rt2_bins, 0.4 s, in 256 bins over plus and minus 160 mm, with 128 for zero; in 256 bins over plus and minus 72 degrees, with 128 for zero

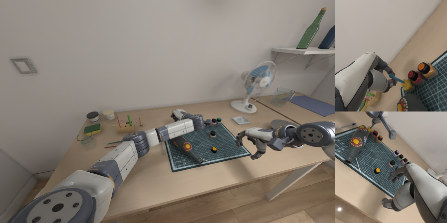R 542 -66 150, 1 1 -100, 64 77 2, 50, tips 15 14 124, 24 79 125, 6 79 125, -10 40 66, -21 39 60. L 595 296 105, 8 50 -86, -68 -61 -41, 0, tips 15 -37 124, 16 -55 125, 6 -45 63, -10 -41 57, -22 -42 52. Camera 114 48 543, 70 45 -56, 54 -84 0

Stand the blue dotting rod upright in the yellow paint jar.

0 128 128 128 128 128 128 123 128 128 128 128 128 128 128 128 128 128 128 128 128 128 128 128 135 134 115 129 128 255 128 128 128 128 128 128 128 128 128 128 128 128 128 127 127
